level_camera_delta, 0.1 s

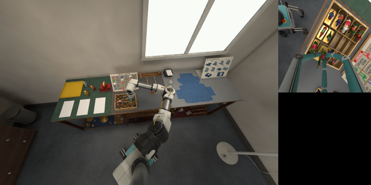R -98 1013 517, -4 99 9, -12 -10 99, 8, tips 0 -18 201, 6 2 200, -6 3 200. Base. Head -44 58. Camera 1140, 0 85 52, 100 0 0

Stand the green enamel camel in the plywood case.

R501510500500500500492t500507498i498495499m503495498 B500500500 E501500
